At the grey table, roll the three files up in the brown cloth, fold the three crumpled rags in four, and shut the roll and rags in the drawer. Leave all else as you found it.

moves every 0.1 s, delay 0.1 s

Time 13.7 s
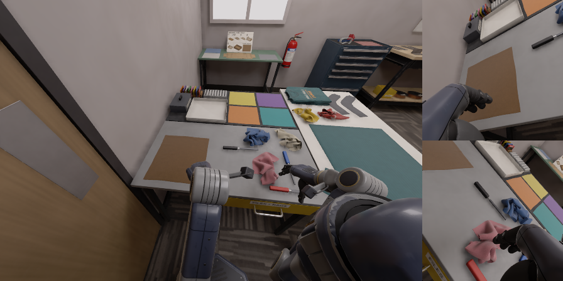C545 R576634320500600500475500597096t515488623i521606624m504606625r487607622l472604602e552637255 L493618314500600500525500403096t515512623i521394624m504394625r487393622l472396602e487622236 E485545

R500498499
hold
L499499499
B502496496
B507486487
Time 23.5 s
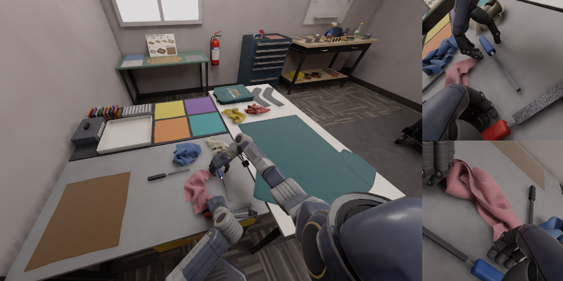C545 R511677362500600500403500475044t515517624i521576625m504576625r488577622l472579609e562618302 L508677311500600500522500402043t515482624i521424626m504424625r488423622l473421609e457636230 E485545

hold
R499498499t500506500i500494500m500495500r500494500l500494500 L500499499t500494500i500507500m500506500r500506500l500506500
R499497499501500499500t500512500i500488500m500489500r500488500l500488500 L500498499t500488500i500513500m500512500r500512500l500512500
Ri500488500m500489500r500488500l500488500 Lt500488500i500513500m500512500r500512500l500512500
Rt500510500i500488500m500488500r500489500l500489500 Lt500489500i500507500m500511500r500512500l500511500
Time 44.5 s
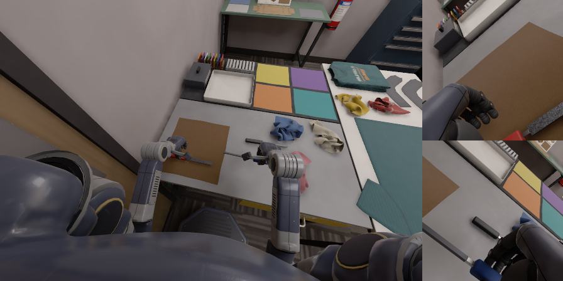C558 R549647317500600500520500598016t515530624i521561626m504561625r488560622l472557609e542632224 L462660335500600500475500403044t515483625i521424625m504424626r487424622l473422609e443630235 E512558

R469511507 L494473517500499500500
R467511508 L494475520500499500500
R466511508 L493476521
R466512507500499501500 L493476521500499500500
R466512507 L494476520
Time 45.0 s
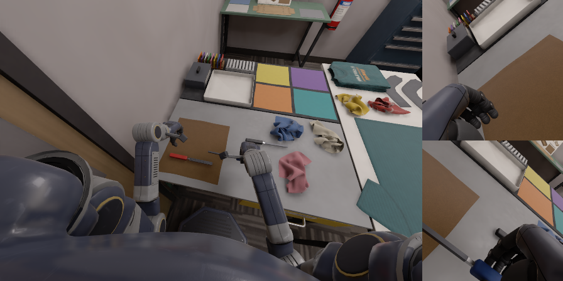C558 R532653322500600500519500598016t515530624i521561626m504561625r488560622l472557609e549633227 L458645345501600500477500403044t515483625i521424625m504424626r487424622l473422609e449633252 E512558

R466511507 L493477519500499500500
R466510507500500500500 L494480517
R465509507 L495485513
R465507507 L496489509
R464506507e499489543 L497493506
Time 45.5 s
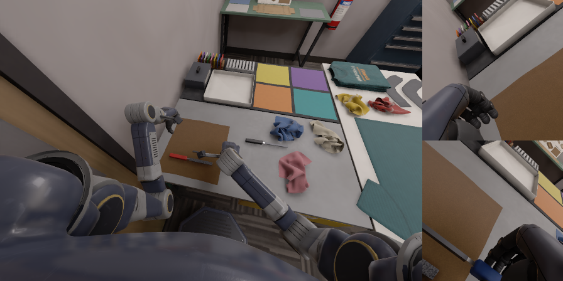C558 R512660326500600500518500598016t515530624i521561626m504561625r488560622l472557609e564631248 L455635355501600500478500402044t515483625i521424625m504424626r487424622l473422609e452632270 E512558

R464506507e493488540 L498496504
R464506506 L499496504
R465505506 L499496504
R469505506 L499497503
R473504505 L499498502
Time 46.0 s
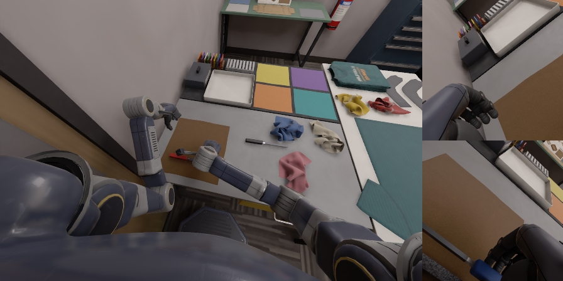C558 R493663331500600500519500598016t515530624i521561626m504561625r488560622l472557609e559624268 L454633358501600500478500402044t515483625i521424625m504424626r487424622l473422609e453631274 E512558

R481502503 L499498501
R489501501 L500498500
R496500500
hold
hold
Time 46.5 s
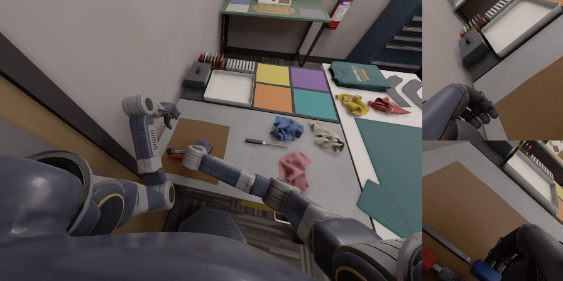C558 R485665332500600500518500598016t515530624i521561626m504561625r488560622l472557609e552621274 L454632359501600500478500402044t515483625i521424625m504424626r487424622l473422609e453630276 E512558

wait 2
R500501499
R500503498
R501505498
R501507498
R501507498500499500500
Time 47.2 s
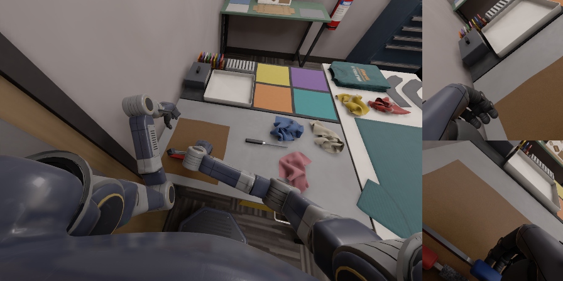C558 R485666332500600500518500598016t515530624i521561626m504561625r488560622l472557609e552622274 L454632359501600500478500403044t515483625i521424625m504424626r487424622l473422609e453630276 E512558

R500507498
R501506498
R501504498
hold
hold
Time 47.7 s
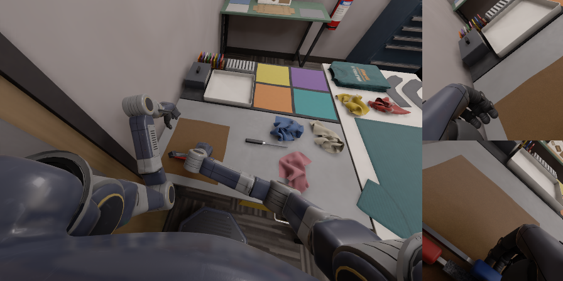C558 R485670332500600500518500598016t515530624i521561626m504561625r488560622l472557609e553623272 L454632359501600500478500403044t515483625i521424625m504424626r487424622l473422609e453630276 E512558

hold
Rt500512497i499493498m501497499r500499499
Rt499500500i500499500m500499500r500499500
Rt500499500i500501500m500501500r500502500l500502500
Rt500498500i500503500m500503500r500503500l500503500
Rt500497500i500504500m500504500r500504500l500505500
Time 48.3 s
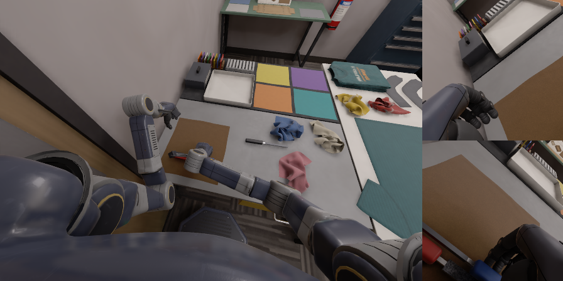C558 R485670332500600500518500598019t515528624i521562626m504561625r488561622l472557609e553623272 L454632359501600500478500403044t515483625i521424625m504424626r487424622l473422609e453630276 E512558

Rt500495500i500507500m500506500r500508500l499510500
Rt500497500l499511500
R500500499t500499500i500503500m500503500l501508500
Rr500501500
Rt500501500
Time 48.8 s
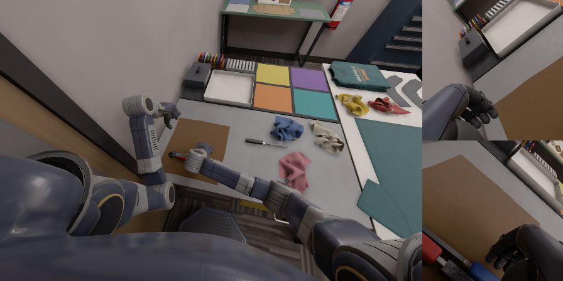C558 R485670332500600500518500598030t515524624i521569626m504568625r488570622l471570609e553623272 L454632359501600500478500403044t515483625i521424625m504424626r487424622l473422609e453630276 E512558

hold
hold
hold
hold
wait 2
R501495499 L501499499t500499500i500501500m500501500l500501500
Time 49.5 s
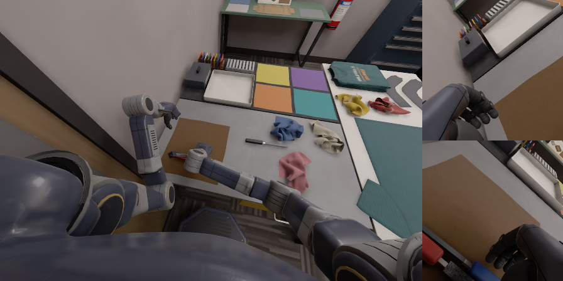C558 R485670332500600500518500598029t515525624i521569626m504569625r488570622l473571609e553623272 L454632359501600500478500403044t515483625i521424625m504424626r487424622l473422609e453630276 E512558

R502489499 L502499500501499501500
R504483498e504497505 L505499501
R507478496500501500500 L507500501
R513478493 L512501502
R520481490 L517502502
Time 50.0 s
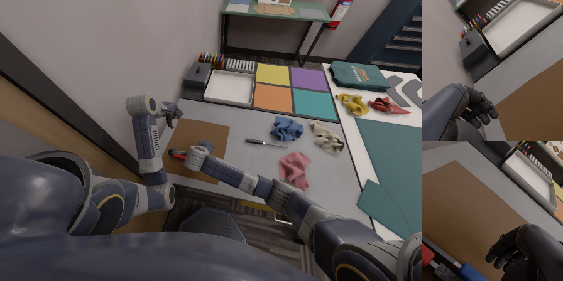C558 R487662331500600500518500598029t515525624i521569626m504569625r488570622l473571609e554622273 L456633359500600501479501402042t515482625i521425625m504425626r487424622l473422609e454630276 E512558

R528488486 L523504502
R533494484500501500500 L526506501
R535496483 L527506501
R535497482e513512459 L528506502
R534497481e505512452 L527506502
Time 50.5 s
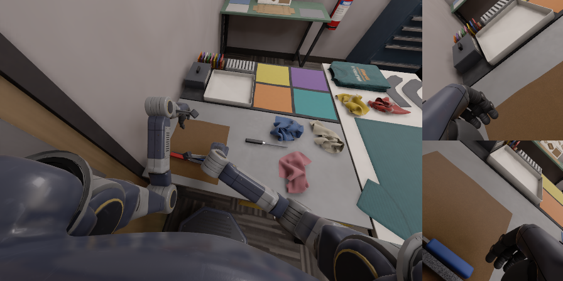C558 R504657323499600500519500598029t515525624i521569626m504569625r488570622l473571609e562628259 L469636361500600500479500402042t515482625i521425625m504425626r487424622l473422609e455631275 E512558

R532497482e484513437 L526506502
R530497484500501500500e459508427 L524506502
R528497486e447499432 L522505501
R529499484e451491443 L521505501
R532497485500501499500e460486457 L524505502
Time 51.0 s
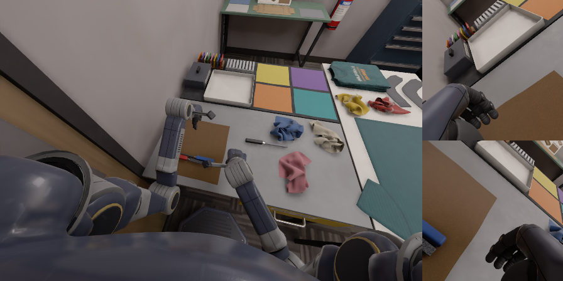C558 R521655314499600500520500598029t515525624i521569626m504569625r488570622l473571609e549632224 L483639363500600501479501402042t515482625i521425625m504425626r487424622l473422609e457630275 E512558

R535498482500501499500e472485465 L527506503
R536498481500501499500e479486471 L528507502
R533498482 L529507501
R530497484 L530506500500499500500
R527497485 L532508498
